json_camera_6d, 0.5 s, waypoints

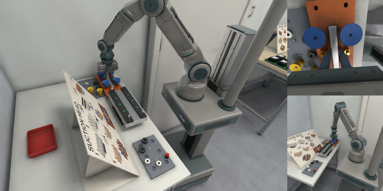R -216 -99 1011, -6 77 63, 88 -26 40, 25. Base. Camera 621, 7 -77 -63
{"arm": {"position": [-0.216, -0.099, 1.011], "rotation": [-0.475, -0.581, 0.661, 0.878, -0.258, 0.403], "gripper": 0.025}, "base": [0.000, 0.000, 0.000]}

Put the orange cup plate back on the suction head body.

{"arm": {"position": [-0.217, -0.105, 1.007], "rotation": [-0.473, -0.581, 0.662, 0.879, -0.257, 0.402], "gripper": 0.000}, "base": [0.000, 0.000, 0.000]}
